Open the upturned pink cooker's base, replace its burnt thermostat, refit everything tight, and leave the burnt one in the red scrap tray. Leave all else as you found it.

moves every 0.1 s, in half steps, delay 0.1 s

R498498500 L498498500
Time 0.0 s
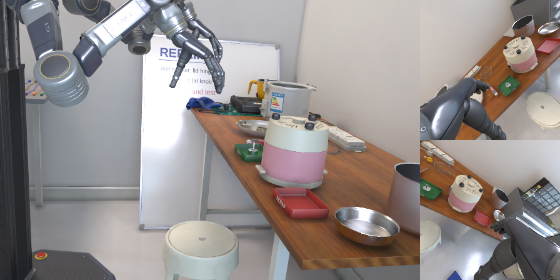C517 R494545500500600500600500500096t515488623i521606624m504606625r487607622l472604602e425541455 L496536609500600500400500500096t515512623i521394624m504394625r487393622l472396602e429528660

hold
Ri501500500r500489501l500498501
Ri502500500m501500500r500458494l502476507
Ri502500500m502500500r502437467l506446496
Rm502500500r503451448l507440468
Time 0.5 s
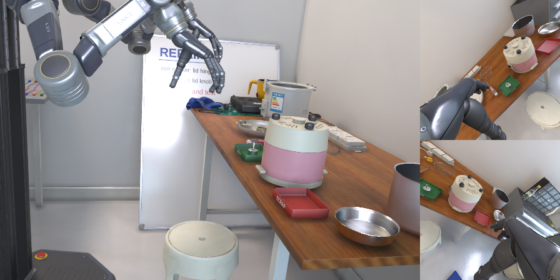C517 R495545500500600500600500500096t515488623i523605624m505606625r487575619l473587608e425541455 L496535609500600500400500500096t515512623i521394624m504394625r487393622l472396602e429528660

Rl505463455
Rl501490466
hold
Rr500500498l500502495
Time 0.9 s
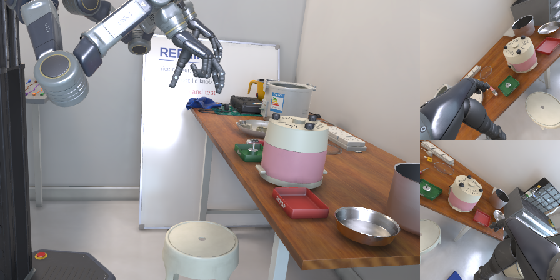C517 R495545500500600500600500500096t515488623i523606624m506606625r490539571l479538566e425541455 L496535609500600500400500500096t515512623i521394624m504394625r487393622l472396602e429528660

Rr500501496l501501497
Rr500501496 Li501500500r500511501l500502501
Rr500500498l500500499 Li502500500m501500500r500542494l502524507
Rr500500499 Li502500500m502500500r502563467l506554496
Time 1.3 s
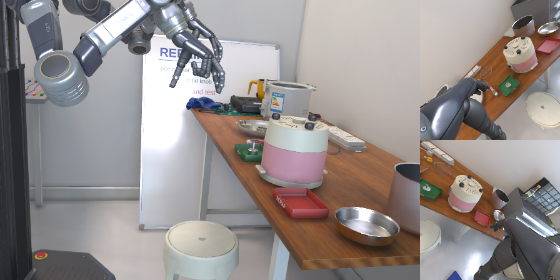C517 R495545500500600500600500500096t515488623i523606624m506606625r490540567l479539560e425541455 L496535609500600500400500500096t515512623i522395624m504394625r487402622l472398604e429528660

Lr503549448l507560468
Lr502521458l505537455
Ll501510466
hold
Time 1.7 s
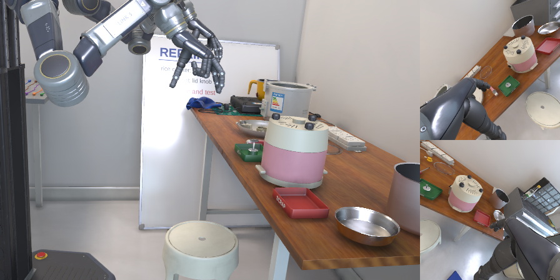C517 R495545500500600500600500500096t515488623i523606624m506606625r490540566l479539560e425541455 L496535609500600500400500500096t515512623i523394624m506394625r490460572l479463569e429528660

Lr500500498l500498495
Lr500500498l500499497 B500499503
Lr500500498l501500498 B501496510
Lr500500498 B503493519
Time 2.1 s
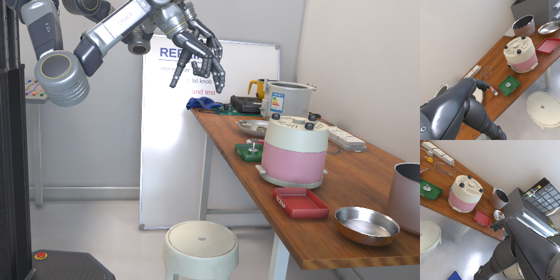C517 R495545500500600500600500501096t515488623i523606624m506606625r490540566l479539560e425541455 L496536610500600500400500499096t515512623i523394624m506394625r490460569l478461560e429528660

Lr500500498 B505489529
B506486539
Lr500499499 B508483548
B509480555
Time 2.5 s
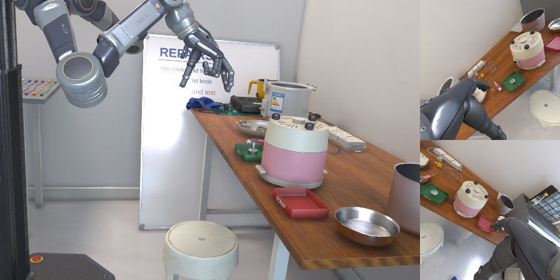C517 R502545508500600500599500511096t515488623i523606624m506606625r490540566l479539560e435541455 L492536617500600500401500489096t515512623i523394624m506394625r490460567l479461560e422528661

B510477561
B511476567
B512474573
B513473577
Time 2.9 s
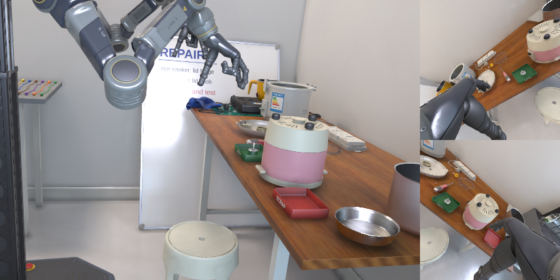C517 R513545525500600500595500530096t515488623i523606624m506606625r490540566l479539560e457541460 L482535630500600500404500470096t515512623i523394624m506394625r490460566l479461560e406528659

B514472579
B514472579
B513471579
B513472578
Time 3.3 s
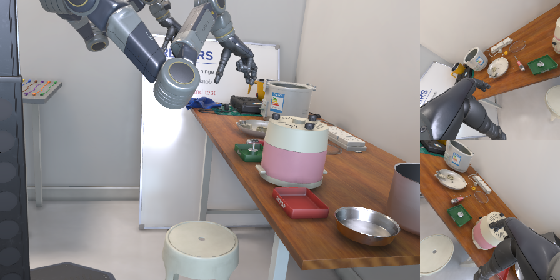C517 R523545549500600500586500552096t515488623i523606624m506606625r490540566l479539560e483541472 L468536643500600500414500448096t515512623i523394624m506394625r490460566l479461560e387528654

B513473576
B512474573
B511476568
B510478562
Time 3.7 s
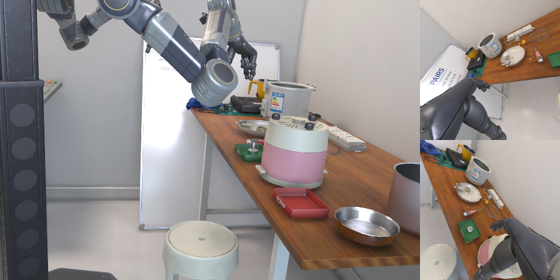C517 R526545572500600500572500570096t515488623i523606624m506606625r490540566l479539560e505541489 L451535652500600500428500430096t515512623i523394624m506394625r490460566l479461560e369528643

B509480554
B508483547
B506486538
B504489529
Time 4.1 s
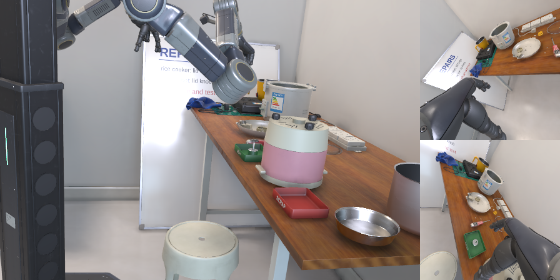C517 R525545589500600500560500580096t515488623i523606624m506606625r490540566l479539560e519541505 L438535656500600500440500420096t515512623i523394624m506394625r490460566l479461560e358528634

B503493520
B502497510
hold
hold
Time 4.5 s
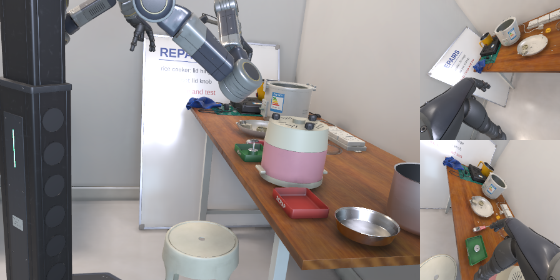C517 R524545595500600500555500583096t515488623i523606624m506606625r490540566l479539560e523541512 L434535656500600500444500417096t515512623i523394624m506394625r490460566l479461560e354528630

hold
hold
Rt500501500i500498501m500499500
R503502493500504500500t500509501i500488501m500491500
R508504489500510500500t500512501i500486501m500488500
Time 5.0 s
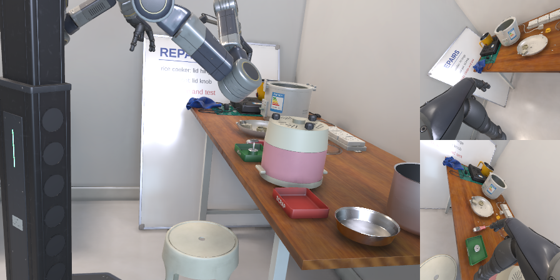C517 R524545595500600500556500583096t515488623i523605624m506606625r490540566l479539560e523541512 L434535657500600500444500417096t515512623i523394624m506394625r490460566l479461560e355528630

R513506482500516500500t500514501i501489500m500488500
R517508477500518500500t500510500i501490499m500488500
R522510472500524500500t500508500i500489500m500488500
R527512465500530500500t500509500i500488500m500488500
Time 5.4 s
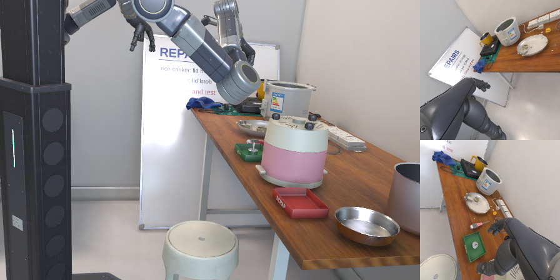C517 R527546591500600500564500577071t515504624i524588625m506591625r490540566l479539560e522542510 L434535657500600500444500417096t515512623i523394624m506394625r490460566l479461560e355528630

R532516461500536500500t500511500i500488500m500488500
R536518456500540500500t500511500i500495500m500489500
R538518456500542498500t500510500i500495500m500495500e491510481
R540518455500542498500t500503500m500497500
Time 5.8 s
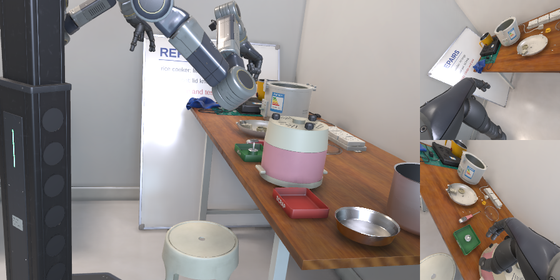C517 R534550583499600500582500557044t515516624i524574625m506575625r490540566l479539560e519546506 L434535657500600500444500417096t515512623i523394624m506394625r490460566l479461560e355528630

R539518453500542500500t500503500
R539518453500542500500t500507499i499496499m500495499r500500499l500500499
R539518453498542500500t500502500i499500500m500499500r499500500l501500500
R537520454498542500500i500501500r499500500
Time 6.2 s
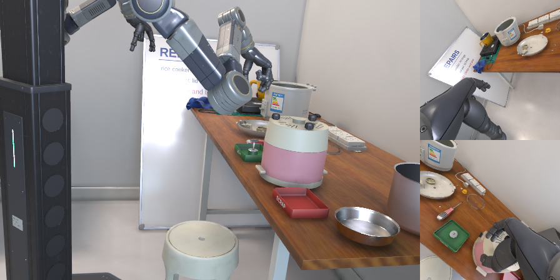C517 R543554574500600501596500529034t515522624i524571625m506571625r490540566l479539560e516549502 L434535657500600500444500417096t515512623i523394624m506394625r490460566l479461560e355528630

R538520456500542500500r500500501e495504491
R538518458500542498500
R534514458500538498500
R529514463500532500500
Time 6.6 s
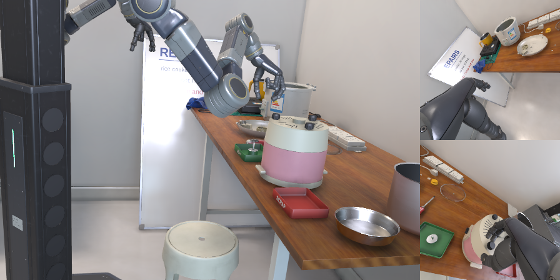C517 R552559564500600500600500497034t515522624i524572625m506571625r490540567l479539560e514550500 L434535657500600500444500417096t515512623i523394624m506394625r490460566l479461560e355528630

R524512470500526500500r500500499
R519508477498522500500
R513506482500516500500
R510504488500512500500
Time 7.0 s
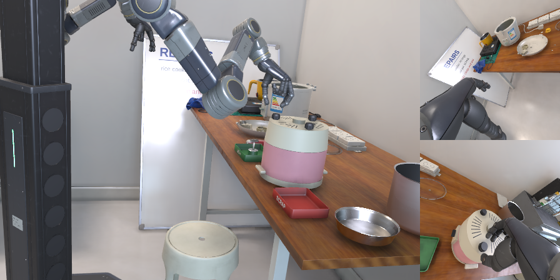C517 R558561558500600500597500476035t515522625i524572625m506571625r490540566l479539560e513551500 L434535657500600500444500417096t515512623i523394624m506394625r490460566l479461560e355528630

R505502493
hold
R498500498
hold
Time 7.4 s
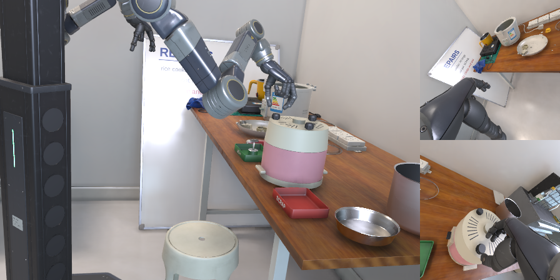C517 R560562556499600500595501470035t515522625i524572625m506571625r490540566l479539560e513551500 L434535657500600500444500417096t515512623i523394624m506394625r490460566l479461560e355528630

hold
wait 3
R497498496
hold
R498498498
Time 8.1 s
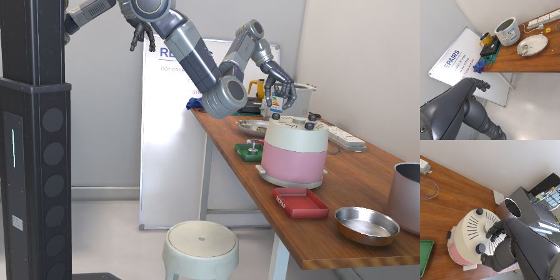C517 R559562556500600500596500471035t515522625i524572625m506571625r490540566l479539560e513551500 L434535657500600500444500417096t515512623i523394624m506394625r490460566l479461560e355528630

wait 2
R498502498
R498508500
R498520500
R496528501e489508494
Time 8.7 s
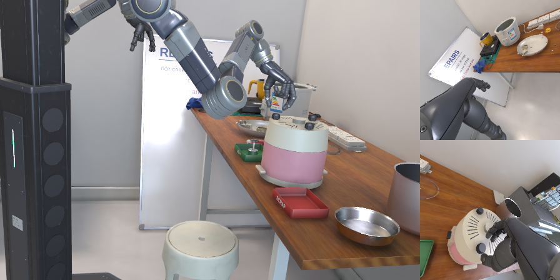C517 R559563556500600500596500471035t515522625i524572625m506571625r490540566l479539560e513552500 L434535657500600500444500417096t515512623i523394624m506394625r490460566l479461560e355528630

R496528501
R500522498
R500514498
R498506498
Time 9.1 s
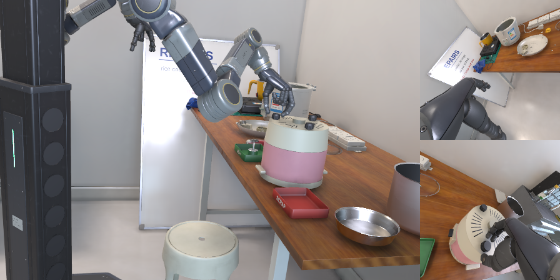C517 R559569557500600500596500471035t515522625i524572625m506571625r490540566l479539560e510554499 L434535657500600500444500417096t515512623i523394624m506394625r490460566l479461560e355528630

R498502498
hold
hold
hold
Rt500505500i500492500m500495500
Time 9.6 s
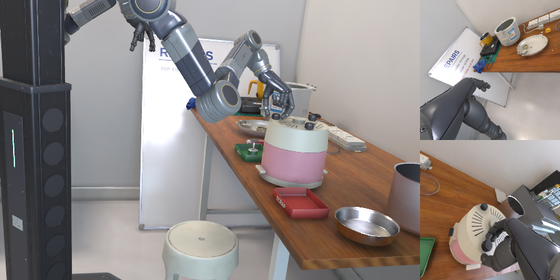C517 R559570556500600500596500471035t515522625i524572625m506571625r490540566l479539560e509554498 L434535657500600500444500417096t515512623i523394624m506394625r490460566l479461560e355528630

Ri500490500
Rt500505500i500495500m500495500
Rt500505500i500501500m500495500
Rt500501500i500498500m500499500
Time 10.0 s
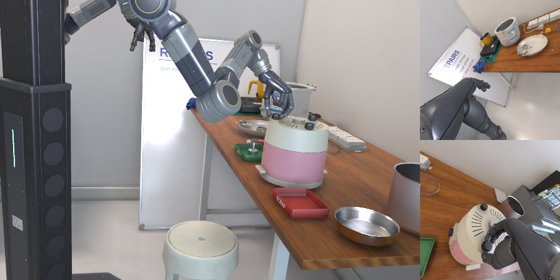C517 R559570556500600500596500470024t515527625i524566626m506566625r490540566l479539560e509554498 L434535657500600500444500417096t515512623i523394624m506394625r490460566l479461560e355528630

Rt501511497i499492498m500495498r500500499l500500499
Rt502522492i498486496m500489495r500500497l500500497
hold
R498498498500488498500t502522491i498486495m500489495r500500497l501500497
R498498498500466498500r500500497
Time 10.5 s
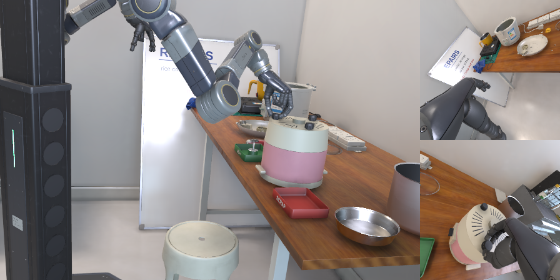C517 R559570556500600500596500472018t515532623i524565625m506564625r490540563l479539557e509554498 L434535657500600500444500417096t515512623i523394624m506394625r490460566l479461560e355528630

R498498498500438500500t502521492r500500497l501501498e478506451
R498498498502412502500r500500497l500500498
R498498498502396500500e471498430
R498498498500390498500t503524490i497485495m499488494r500501497l500500498
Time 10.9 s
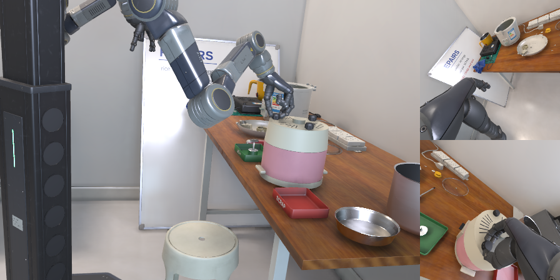C517 R559570556499600500597501524017t515532623i524564625m506564625r490540560l479540554e505555489 L434535656500600500444500417096t515512623i523394624m506394625r490460566l479461560e355528630

R498498498500390500500t504527489i497484495m499487494l500501498
R498498498502392500500
R498500498502390500500i497484494r499501499l500501499
R498500498502390500500t503526489l500501499
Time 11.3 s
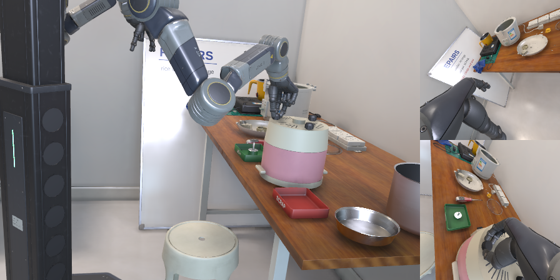C517 R559570556500600499549500587017t515532623i524564625m505564624r490541557l479540552e504551477 L434535656500600500444500417096t515512623i523394624m506394625r490460566l479461560e355528630

R500500498500390500500t503524491i497485495m500488495r500501499
R500498500500390500500e571440529
R498498500502390500500t502522491i498486495m501489495r500502499l500501499
R498500500502390500500t501522492m501490496
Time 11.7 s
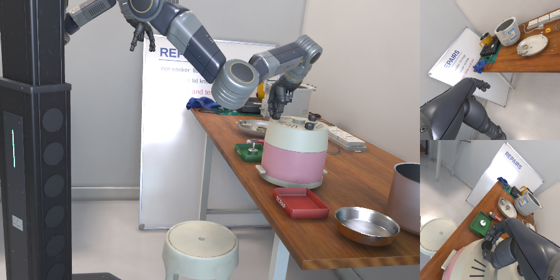C517 R560570556500600499479501598017t516532623i524564625m505563624r490542556l478541551e517539479 L434535657500600500444500417096t515512623i523394624m506394625r490460566l479461560e355528630

R498498500500400500500t501520492i498487495m501491496
R498498500500420500500t501520493i497487496m500491496e544452560
R498498500500450500500i497488496
R498498498500478500500t501521492i497487496
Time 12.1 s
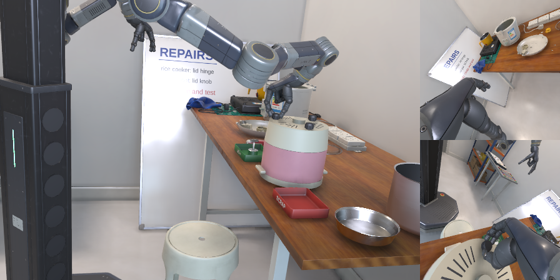C517 R560570556500600500417500556017t516532623i524564625m506564625r490543556l478542551e529528492 L435536657500600500444500417096t515512623i523394624m506394625r490460566l479461560e355528630

hold
Ri498486495m500490496
Rt501523491i498485495m500489495
Rt500512497i499492498m500494498
Rt501500500i499500500m500500501
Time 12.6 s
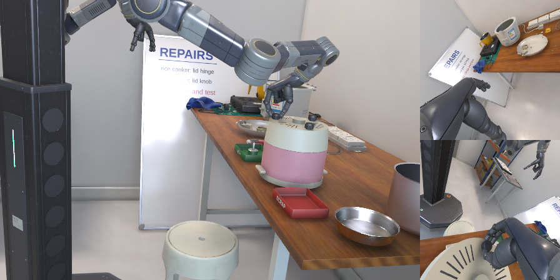C517 R560570556500600500414500551017t516532623i525564625m506564625r490543556l478542551e531526494 L434535656500600500444500417096t515512623i523394624m506394625r490460566l479461560e355528630

Rt500499500i499502500m500502500
Rt500498500i499503500m500503500
Rt500497500i500504500m500504500
Rt500494500i500506500m500506500r500499502l500499501
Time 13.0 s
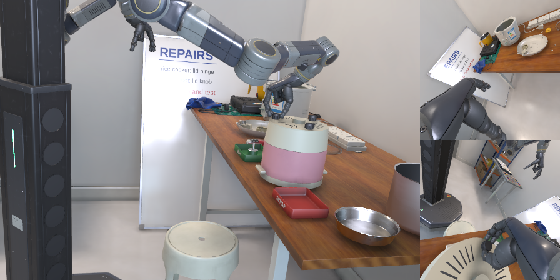C517 R560570556500600500414500551023t516529624i524567626m506566625r490543556l478542551e531526494 L434535657500600500444500417096t515512623i523394624m506394625r490460566l479461560e355528630

Rt499494500r500497503l501497503
Ri500502500m501503500r500499505l500499504
Rt499498501r500499504l500500505
Rl501499505
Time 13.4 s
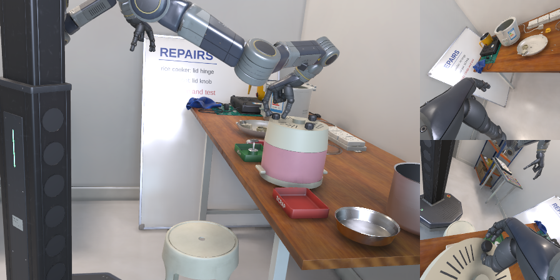C517 R560570556500600500414500551034t515523624i524572626m506572625r490541560l478540554e531526494 L434535657500600500444500417096t515512623i523394624m506394625r490460566l479461560e355528630

Rt500499500r500500502l500500503
Rr500500502l500500502
Rr500500502l500500501
Rr500500502
Rr500500502
Rr500500502l501499501
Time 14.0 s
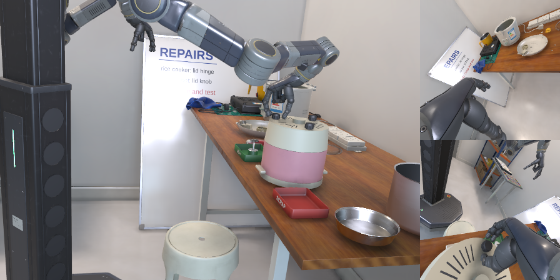C517 R560570556500600500414500551035t515522624i524572626m506572625r490541565l478540559e531526494 L434535657500600500444500417096t515512623i523394624m506394625r490460566l479461560e355528630

hold
R498498498500502500500t500502500i500498500m500499500
R501498496500506500500t501510499i499494499m500495499r500500499l500500498
R501498494500516500500t500504500i500497500m500498500r500499500l500500499
R499496494500532500500t500498500i500501500r500500501l500500501
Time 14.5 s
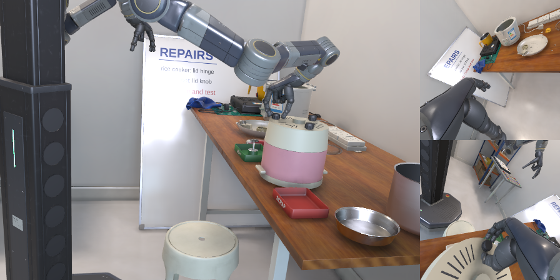C517 R560570556500600500416500554027t516527624i524568625m506569625r490540565l479539559e530526494 L434535657500600500444500417096t515512623i523394624m506394625r490460566l479461560e355528630

R499494496500558498500t499495501m500502501r500500501l500500501
R498494498500586498500m500501500e456542438
R496494499502602500500
R495496497502608500500
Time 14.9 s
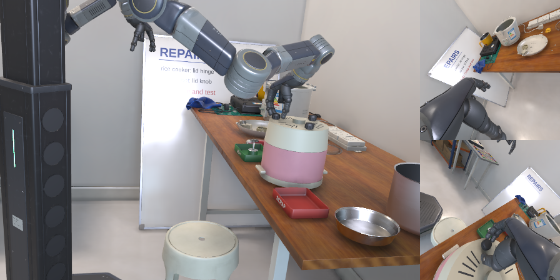C517 R560569555501600499444501583032t515523624i524570625m507571625r490540566l478539560e524533484 L434535657500600500444500417096t515512623i523394624m506394625r490460566l479461560e355528630

R496498499500610500500e434550456
R494498501500608500500
R494498503502608500500
R496498503502610500500
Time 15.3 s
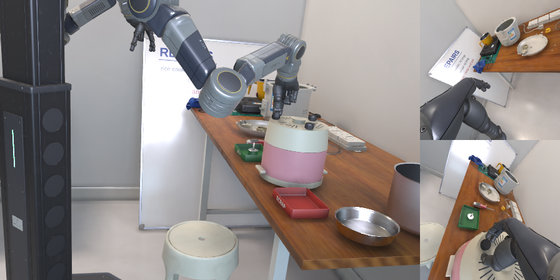C517 R560569555500600499532500595033t515523625i524570625m507571625r490540566l478539560e510544474 L434535656500600500444500417096t515512623i523394624m506394625r490460566l479461560e355528630

R498498500500610500500
R498500500498608500500
R498500500498610500500e517516560
R498500500500610500500
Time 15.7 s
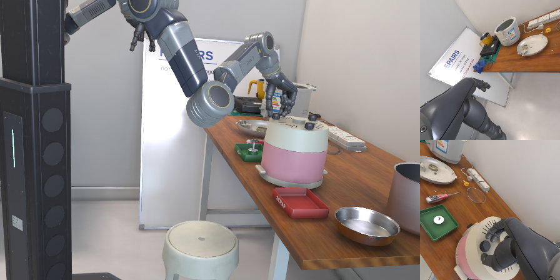C517 R560569556500600500591500541033t515523625i524570625m507571625r490540566l478539560e504553480 L434535657500600500444500417096t515512623i523394624m506394625r490460566l479461560e355528630

R498502500500600500500e535498571
R498506498498580500500
R498506498496552501500
R498504498498522500500
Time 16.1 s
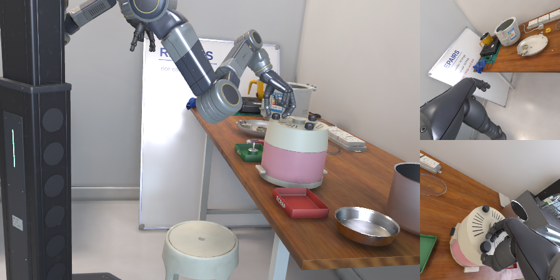C517 R560569556501600501597500476033t515523625i524570625m507571625r490540566l478539560e510553494 L434536657500600500444500417096t515512623i523394624m506394625r490460566l479461560e355528630

hold
hold
hold
Rt500506500i500495500m500495500
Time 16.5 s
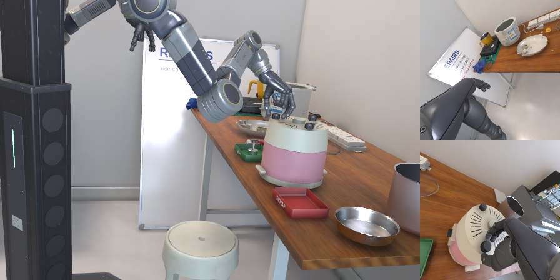C517 R560570556501600500596499471033t515523625i524570625m507571625r490540566l478539560e510553497 L434535656500600500444500417096t515512623i523394624m506394625r490460566l479461560e355528630

hold
Rt500506500i500495500m500495500
Rt500501500i500499500m499500500
Rt501506498i500498499m500499499r500500499
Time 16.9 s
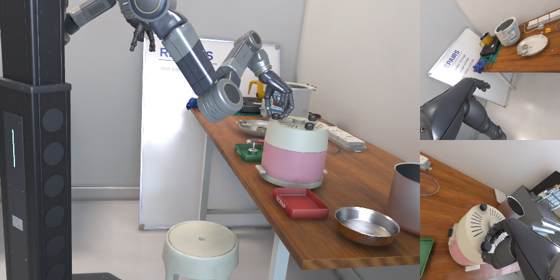C517 R559570556500600500596500471023t515527625i524565626m506565625r490540566l478539560e511553497 L434535657500600500444500417096t515512623i523394624m506394625r490460566l479461560e355528630

R500498498500502500500t501511497i499496499m500497499r500500497l501500497
Rt501508498i499497499m500497499
R500498498500500500500t501508498i499497499r500500497
R500498498500486500500t501510497i500496499m500498499r500500497l501501497
R500498498500464500500t501512497i500495499m500497499r500500497
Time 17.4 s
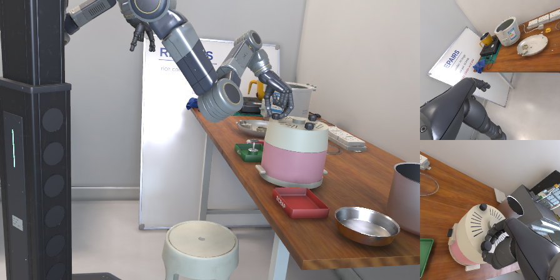C517 R559570556500600500595500470021t515529624i523565625m506564624r490540563l479539557e511553497 L434536657500600500444500417096t515512623i523394624m506394625r490460566l479461560e355528630

R500498498500438500500t501513497m500496499r500500497l500501498e480502448
R500500498500412500500t501514496i499494498m500495498r500500497l500500498
R499500496502396500500t501516495i499493498l500500498e470494426
R499500496502390500500m500494498r500501498l500501498
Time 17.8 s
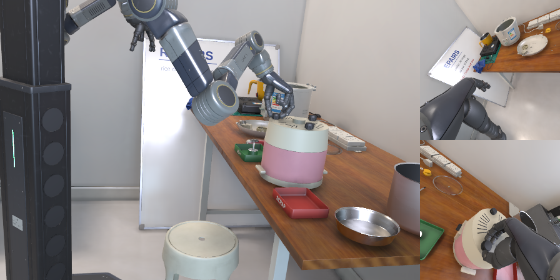C517 R559570556500600499600500504020t515530624i524564625m506564624r490540560l479540554e506554487 L434535657500600500444500417096t515512623i523394624m506394625r490460566l479461560e355528630

R499500496502390500500
R499500496500390500500r499501499l500501499
R499500496500390502500r499501499l500501499
R499500496502390502500
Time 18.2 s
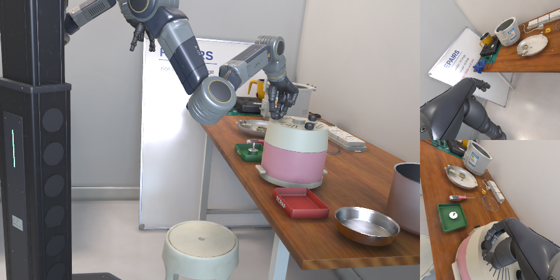C517 R560570556500600499558500582019t516531624i524565625m506564625r490541557l479541552e506548474 L434535657500600500444500417096t515512623i523394624m506394625r490460566l479461560e355528630

R500500498502390502500
R500500498500388500500i498491497m500493497r500501499
R499502496500388500500e573440551
R499502496500390500500
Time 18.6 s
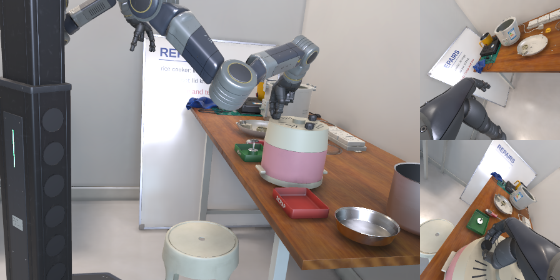C517 R560570556500600499479501598019t516531624i524565625m506565625r490542556l478542551e518538477 L434535657500600500444500417096t515512623i523394624m506394625r490460566l479461560e355528630

R499500496500400502500
R499500496500420502500
R499500496500448500500
R499500496498476500500
